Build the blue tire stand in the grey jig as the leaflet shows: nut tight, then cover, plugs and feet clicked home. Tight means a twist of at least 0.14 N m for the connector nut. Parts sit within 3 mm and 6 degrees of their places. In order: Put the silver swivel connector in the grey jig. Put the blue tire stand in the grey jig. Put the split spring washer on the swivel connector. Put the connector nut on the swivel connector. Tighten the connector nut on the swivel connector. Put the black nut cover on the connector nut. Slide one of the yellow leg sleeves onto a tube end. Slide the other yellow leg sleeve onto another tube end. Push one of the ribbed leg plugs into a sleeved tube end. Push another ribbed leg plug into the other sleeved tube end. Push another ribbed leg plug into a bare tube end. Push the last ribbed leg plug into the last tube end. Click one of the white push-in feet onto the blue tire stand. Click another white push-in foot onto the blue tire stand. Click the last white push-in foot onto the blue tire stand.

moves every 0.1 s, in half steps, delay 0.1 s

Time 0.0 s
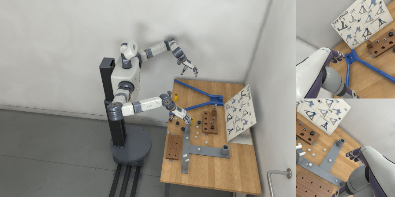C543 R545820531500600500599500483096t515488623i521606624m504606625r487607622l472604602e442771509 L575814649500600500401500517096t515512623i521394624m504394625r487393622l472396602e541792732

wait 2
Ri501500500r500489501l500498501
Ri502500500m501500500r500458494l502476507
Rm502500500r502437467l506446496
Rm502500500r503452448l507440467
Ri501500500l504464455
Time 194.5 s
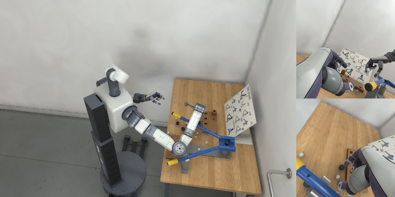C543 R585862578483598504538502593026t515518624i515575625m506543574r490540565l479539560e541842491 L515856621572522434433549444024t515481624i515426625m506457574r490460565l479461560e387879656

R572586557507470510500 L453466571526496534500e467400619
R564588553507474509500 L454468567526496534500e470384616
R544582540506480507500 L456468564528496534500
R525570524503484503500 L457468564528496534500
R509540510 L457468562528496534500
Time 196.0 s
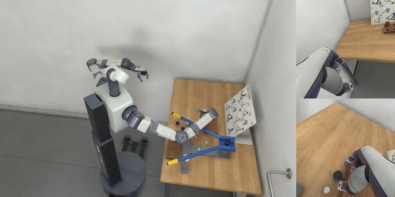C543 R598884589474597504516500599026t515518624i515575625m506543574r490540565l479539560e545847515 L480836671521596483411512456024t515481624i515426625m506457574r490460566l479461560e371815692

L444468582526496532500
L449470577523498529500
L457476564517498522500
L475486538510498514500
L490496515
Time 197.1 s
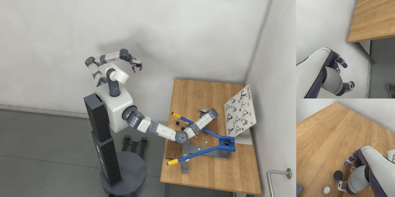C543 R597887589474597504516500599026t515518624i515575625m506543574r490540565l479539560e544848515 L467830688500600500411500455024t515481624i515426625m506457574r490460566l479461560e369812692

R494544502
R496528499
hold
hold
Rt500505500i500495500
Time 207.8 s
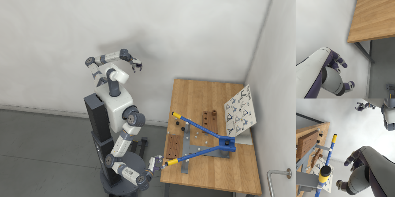C543 R516851473590526536469478592026t515518624i515574625m507544574r490540566l478539560e430870482 L467830688500600500411500455024t515481624i515426625m506457574r490460566l479461560e370812692

R509472504
hold
R502498499
hold
hold
B498498504
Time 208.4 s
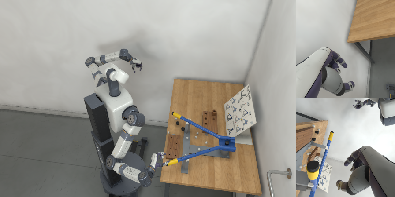C543 R518846473590525536469478592026t515518624i515574625m507544574r490540566l478539560e431869481 L467830688500600500411500455024t515481624i515426625m506457574r490460566l479461560e370812692

B492492516
B484483534
B475476550
B468471561
B464469567
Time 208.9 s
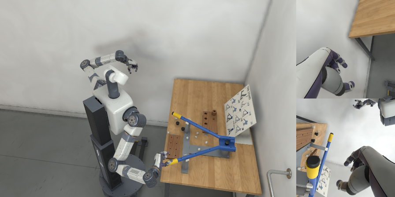C543 R526846474585526546459478588026t515518624i515574625m507544574r490540566l478539560e439869469 L451830682500600500416499446024t515481624i515426625m506457574r490460566l479461560e350812670

B463471568
B465476562
B470482552
B478489536
B488494519
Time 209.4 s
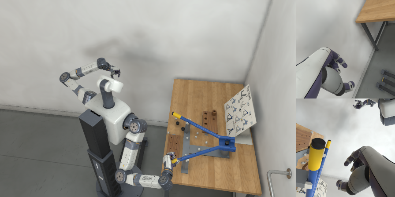C543 R535846476573525564440478577026t515518624i515574625m507544574r490540566l478539560e451869454 L417829662500600500430500428024t515481624i515426625m506457574r490460566l479461560e322812632

hold
hold
hold
hold
hold
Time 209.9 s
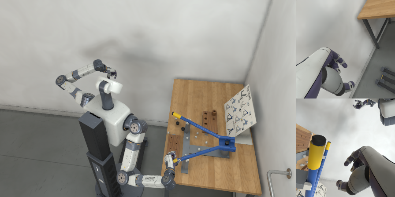C543 R536846477572525565439478576026t515518624i515574625m507544574r490540566l478539560e452869453 L414830661500600500432499427024t515481624i515426625m506457574r490460566l479461560e321812631

hold
hold
hold
hold
hold
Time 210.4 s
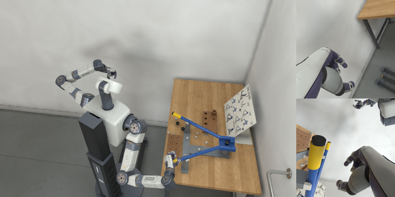C543 R536846477572525565439478576026t515518624i515574625m507544574r490540566l478539560e451869453 L414830661500600500432500427024t515481624i515426625m506457574r490460566l479461560e321812631

hold
Re489486489
Re471462471
Re462442459
Re461432455
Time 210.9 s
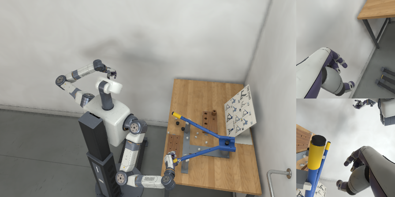C543 R536846477571525565439478576026t515518624i515574625m507544574r490540566l478539560e447863449 L414830660500600500432500427024t515481624i515426625m506457574r490460566l479461560e321812631

Re465428456
Re467424457
Re474422459
R499500502e480426464
R487508522e478470494
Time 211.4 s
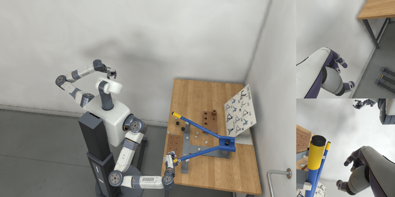C543 R536846477571525565439478576026t515518624i515574625m507544574r490540566l478539560e440845439 L414830660500600500432500427024t515481624i515426625m506457574r490460566l479461560e321812631

R472520547e470532535
R456534574e461570569
R448540591
R446542598
R447542600e440512560
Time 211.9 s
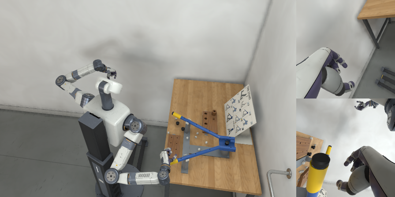C543 R528853492572525565439478576026t515518624i515574625m507544574r490540566l478539560e430855452 L414830661500600500432500427024t515481624i515426625m506457574r490460566l479461560e321812631

R450542597e440482539
R463530568e459470516
R482516532e480480501
hold
hold
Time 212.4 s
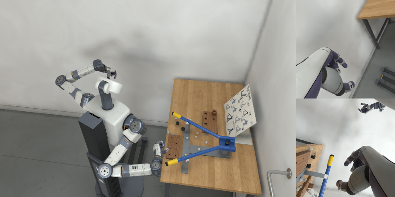C543 R519860508572525565439478576026t515518624i515574625m507544574r490540566l478539560e421852457 L414830661500600500432500427024t515481624i515426625m506457574r490460566l479461560e321812631

hold
hold
R515492523499498511500e522480461
R530484548498496521500e554456417
R539486572496494532500
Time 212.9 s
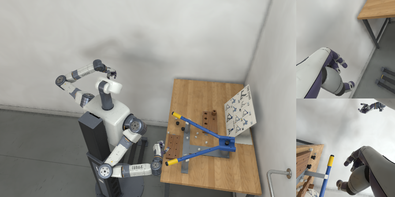C543 R521859511570528565439476576026t515518624i515574625m507544574r490540566l478539560e426848450 L414830661500600500432500427024t515481624i515426625m506457574r490460566l479461560e321812631

R539494581494494537500e604506434
R532506587492494538500e615522451
R522518587490492538500e616526462
R506536581486492539500e605532481
R498548575483494538500e590546504
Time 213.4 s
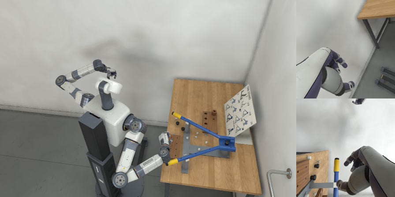C543 R527861530553552566444463574026t515518624i515574625m507544574r490540566l478539560e453852438 L414830661500600500432500427024t515481624i515426625m506457574r490460566l479461560e321812631

R490558569479496535500e573560523
R483566567476496534500e568556529
R477572567471498529500e572540521
R473576566468502526500e579528515
R470580564464506520500e583524516
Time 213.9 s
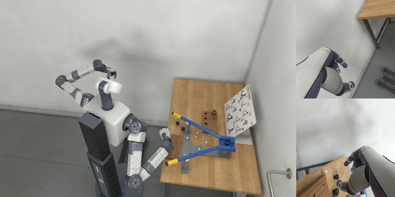C543 R523878547534577555452464580026t515518624i515574625m507544574r490540566l478539560e471863443 L414830661500600500432500427024t515481624i515426625m506457574r490460566l479461560e321812631

R466580565463510515500e570538537
R464580566462514504500e539558564
R466576565464518498500e498576590
R466572565468522490500e464580603
R467568567471526485500e444570607
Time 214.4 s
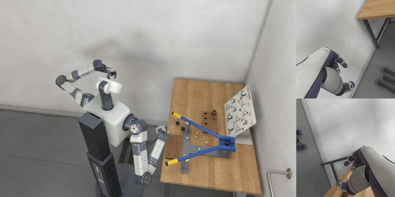C543 R515898562532591525464487592026t515518624i515574625m507544574r490540566l478539560e477878459 L414830660500600500432500427024t515481624i515426625m506457574r490460566l479461560e321812631

R470560571475528478500e449556599
R477544573480528474500e469542590
R488516576486526471500e495536586
R501488572491524469500e516530587
R516460564495524468500e536524584
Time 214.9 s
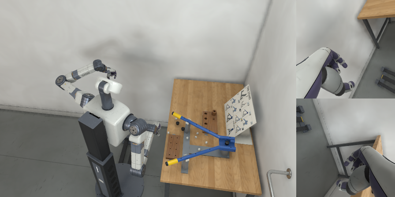C543 R510908577550587502483508598026t515518624i515574625m507544574r490540566l478539560e470887478 L414830660500600500432500427024t515481624i515426625m506457574r490460566l479461560e321812631

R525444551497524468500e550518577
R532434541501522465500e564512567
R536432534504520463500e575504560
R541430528508518462500e572498551
R548430524508516462500e554496543
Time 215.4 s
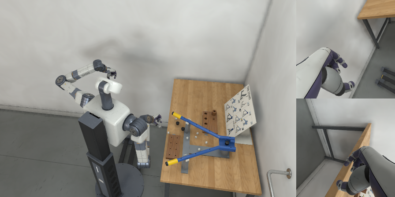C543 R517893589573567489507509599026t515518624i515574625m507544574r490540566l478539560e486891499 L414830660500600500432500427024t515481624i515426625m506457574r490460566l479461560e321812631

R550442517509512466500e535496530
R555460510507510473500e524496512
R560494500506506484500e515496487
R568522491e519494472
R569540487
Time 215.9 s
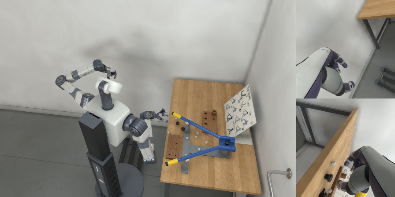C543 R531883592585551485517500599026t515518624i515574625m507544574r490540566l478539560e492890500 L414830661500600500432500427024t515481624i515426625m506457574r490460566l479461560e321812631

R563538489
R540524493
hold
hold
hold
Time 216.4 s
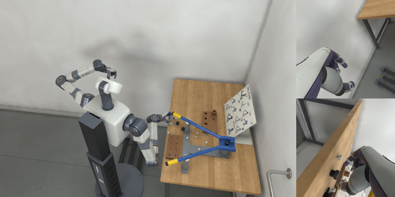C543 R541889590585551485517500599026t515518624i515574625m507544574r490540566l478539560e496889496 L414830660500600500432500427024t515481624i515426625m506457574r490460566l479461560e321812631

hold
R514506498
R526512497
R532516495
R530516496
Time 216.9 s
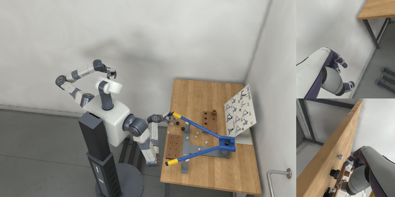C543 R544891590585550485517500599026t515518624i515574625m507544574r490540566l478539560e498888495 L414830660500600500432500427024t515481624i515426625m506457574r490460566l479461560e321812631

R528516496
R524514496
R515510496
hold
hold
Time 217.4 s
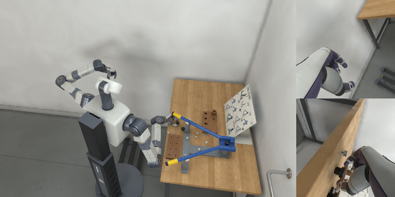C543 R550894589585551485517500599026t515518624i515574625m507544574r490540566l478539560e500887493 L414830660500600500432500427024t515481624i515426625m506457574r490460566l479461560e321812631

Rt500505500i500496500
hold
Ri500496500
Rt500503500i500496500
Rt500503500
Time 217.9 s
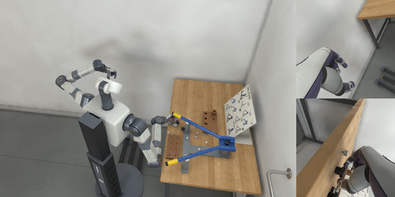C543 R550894589585551485517500599019t515523624i516570625m507544574r490540566l478539560e500887493 L414830660500600500432500427024t515481624i515426625m506457574r490460566l479461560e321812631

Rt500503500i500496500
Rt499504500i499497500
Ri500496500
Rt500502500i500498500
Rt501506498i501493498m500500498r500500498l501500498
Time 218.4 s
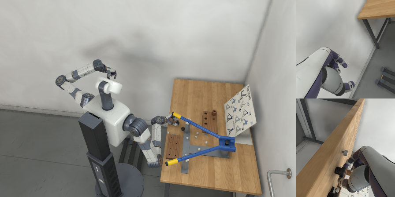C543 R550894589585551485517500599014t515526624i515567626m507544574r490540566l478539560e500887493 L414830660500600500432500427024t515481624i515426625m506457574r490460566l479461560e321812631

Rt502511497i502489497m500500497r500500497
Rt501511497i501489497m500500497r500500497l501501497
Rt501512497i501488497m500500497r500500497
Rm500500497r500500497l501500498
Ri502488497m500500497r500500497l500500498
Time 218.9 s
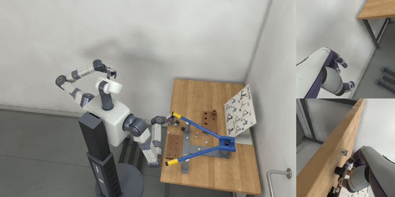C543 R550894589585551485517500599013t515527624i515565625m507544570r490540562l479540556e500887493 L414830660500600500432500427024t515481624i515426625m506457574r490460566l479461560e321812631

Rm500500497r500500497l500500498
hold
Rm500500497r500501497l500501498
Re522490498
R499500502m500500497l500501498e559476494
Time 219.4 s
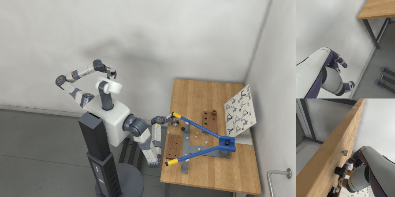C543 R550894589585551485517500599013t515527624i515565625m507544566r490541558l478541553e501887493 L414830660500600500432500427024t515481624i515426625m506457574r490460566l479461560e321812631

Re589460492
Rm500501498r500501499l500501499e596452496
Re594448501
Re587446507
Rr499502499e580444511
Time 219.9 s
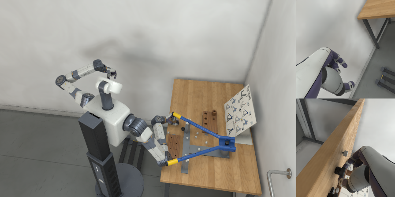C543 R550894589585550486517500599013t515527624i515565625m507545563r490542556l478542551e523875492 L414830660500600500432500427024t515481624i515426625m506457574r490460566l479461560e321812631

Re573442515
Re567442519
Re562442522
R502500499e556442524
Re551442527
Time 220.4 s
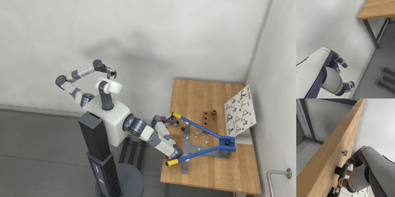C543 R550894589585550486517500599013t515527624i515565625m507545563r490543556l478542551e539862497 L414830660500600500432500427024t515481624i515426625m506457574r490460566l479461560e321812631

Re545444529
R501500498500500500500e542444530
Re536446534
Re534444534
Re530446535
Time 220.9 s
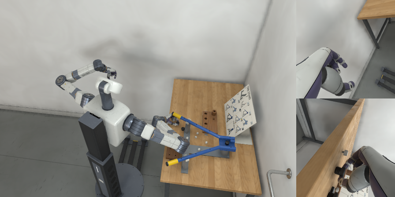C543 R550894589585550486517500599013t515527624i515565625m507545563r490543556l478542551e548848505 L414830660500600500432500427024t515481624i515426625m506457574r490460566l479461560e321812631

Re527446538
Re523446539
Re520446542
Re519442545
Re515444546
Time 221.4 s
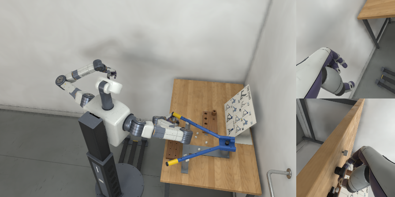C543 R550894589585550486517500599013t515527624i515565625m507545563r490543556l478542551e554835514 L414830660500600500432500427024t515481624i515426625m506457574r490460566l479461560e321812631

R494492500498502501500e509456539
R485484498496504501500e503478526
R464480481490508503500e500494521
R445482457483512507500
R443482431475516509500
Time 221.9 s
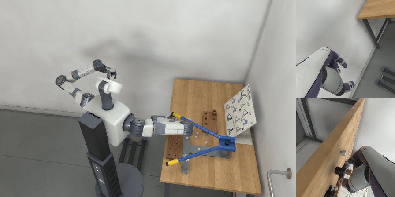C543 R545891587584550481520504598013t515527624i515565625m507545563r490543556l478542551e555829521 L414830660500600500432500427024t515481624i515426625m506457574r490460566l479461560e321812631

R458480408472520512500e504492491
R481472393471524516500e511476466
R499462390472524520500e514464440
R516454394475526522500
R528448399478526525500
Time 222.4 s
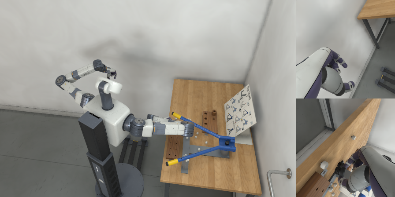C543 R538885563572554456533528590013t515527624i515565625m507545563r490543556l478542551e557824511 L414830660500600500432500427024t515481624i515426625m506457574r490460566l479461560e321812631

R539444402481526530500
R544440405484526533500
R548440410489524534500
R551442413495522535500
R553444413499522535500
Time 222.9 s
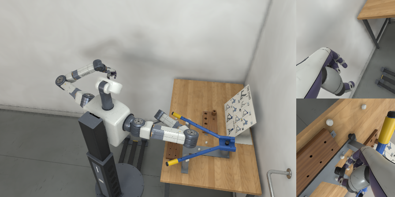C543 R547871539546562437540549577013t515527624i515565625m507545563r490543556l478542551e553811477 L414830660500600500432500427024t515481624i515426625m506457574r490460566l479461560e321812631

R556444412504520536500
R558444411508518537500
R560446411513516538500
R564448408518514536500
R566452407522512533500e421508424
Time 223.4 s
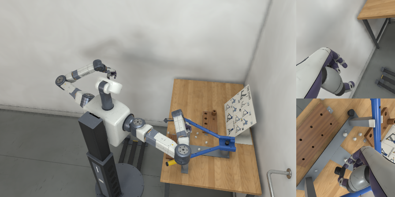C543 R560858518515575436535557575013t515527624i515565625m507545563r490543556l478542551e534807447 L414830660500600500432500427024t515481624i515426625m506457574r490460566l479461560e321812631

R569460404525508530500e434514442
R572466401526506528500e446516457
R574480399530504525500e458516470
R576494398533504522500
R573518403534502518500
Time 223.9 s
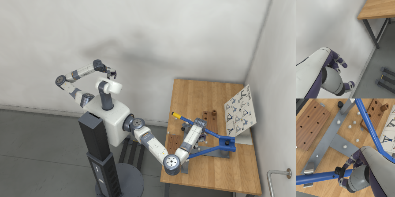C543 R577851494491589455527546585013t515527624i515565625m507545563r490543556l478542551e522810437 L414830660500600500432500427024t515481624i515426625m506457574r490460566l479461560e321812631

R571542410533500514500
R565568420534498509500
R557586430533496507500t500511497e511528509
R547598444532496504500
R539606454532496502500
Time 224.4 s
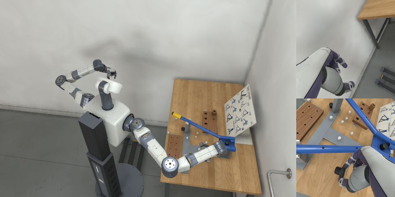C543 R592865476480596482522522595013t515527624i515565625m507545563r490543556l478542551e523815437 L414830660500600500432500427024t515481624i515426625m506457574r490460566l479461560e321812631

R531612462529496500500
R525614472527496501500
R517600481520498499500e539534535
R511580489512498499500e527534532
R503550495
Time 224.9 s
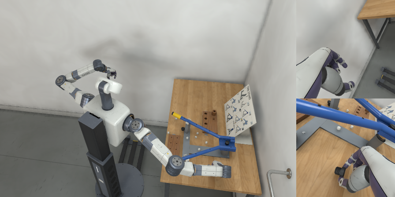C543 R599891469479598503519501598013t515527624i515565625m507545563r490543556l478542551e531822445 L414830660500600500432500427024t515481624i515426625m506457574r490460566l479461560e321812631

hold
hold
hold
R500502500500500500500
hold
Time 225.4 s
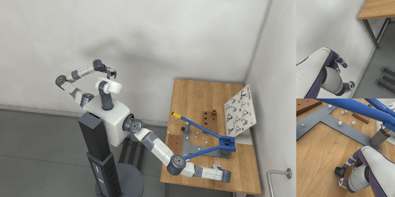C543 R599895469479598504519500598013t515527624i515565625m507545563r490543556l478542551e531824446 L414830660500600500432500427024t515481624i515426625m506457574r490460566l479461560e321812631

R500500500
Rt500507499i501492498
Rt500502500i500498500
Rt500499500i500502500
Rt500497500i500504500
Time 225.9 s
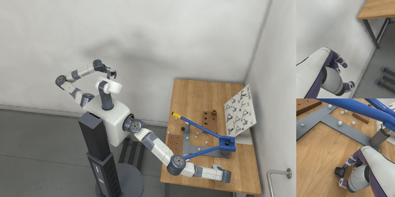C543 R599895469479598504519500598014t515526624i515566626m507545563r490543556l478542551e531824446 L414830660500600500432500427024t515481624i515426625m506457574r490460566l479461560e321812631

Rt500493500i500507500m500500501r500499501l500500501
Rt500493500i500507500m500499505r500498504l501498503
Rt500496500m500498507r500499503l501497504
Rm499499507r500499506l500499504
R500502500501500496500m499500506l500500503
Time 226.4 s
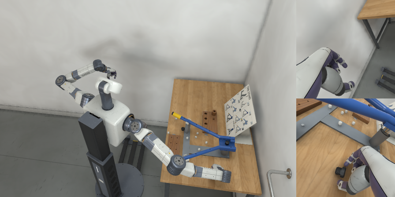C543 R599895469479598504519500598025t514519624i515575625m507543569r490542559l478540555e531824446 L414830660500600500432500427024t515481624i515426625m506457574r490460566l479461560e321812631

R496502501498500484500t501500500l500500503
R494500500494500471500r500500502
R492498500492500463500m500500501r500500502
R492496500493500460500r500500502l501500501
R492498502493498460500l501500501
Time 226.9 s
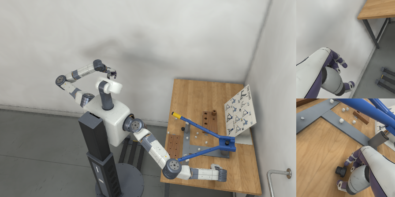C543 R598895469499600500518500598025t515519624i515575625m506543573r490541564l478540558e519825437 L414830660500600500432500427024t515481624i515426625m506457574r490460566l479461560e321812631

R494500502494498462500r500499501
R494502502494500462500
R492502500494500462500
R492502500493500460500
R492502502493498460500
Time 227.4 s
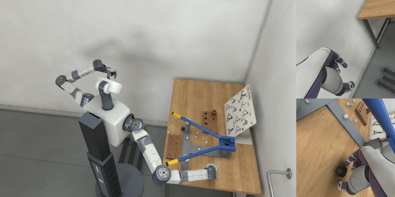C543 R598895469530595495518500598025t515519624i515575625m506543574r490540566l479540559e504828430 L414830660500600500432500427024t515481624i515426625m506457574r490460566l479461560e321812631

R494504502494500462500
R494504502494500462500
R494504502494500462500
R492504502494498462500
R492504502492498463500e452524499
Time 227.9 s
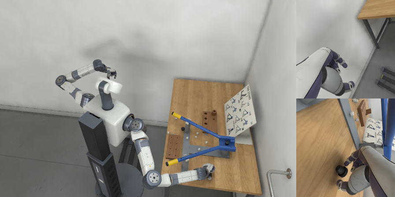C543 R598895469559580490517500599025t515519624i515575625m506543574r490540566l479540559e491836428 L414830660500600500432500427024t515481624i515426625m506457574r490460566l479461560e321812631

R494504502493500467500e463516500
R496504501497500480500
hold
R500500500499500498500
hold
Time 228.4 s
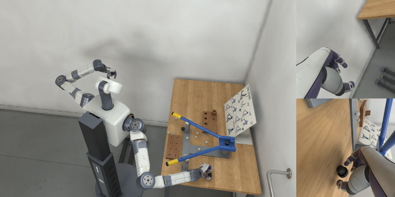C543 R597895469573567488517500599025t515519624i515575625m506543574r490540566l479540559e485838428 L414830660500600500432500427024t515481624i515426625m506457574r490460566l479461560e321812631

R500500500
hold
R500502500500498500500e500502500
R502502501499494498500t500502500i500498500e501506502
R502500501499494498500t500504500i500495500e501506502
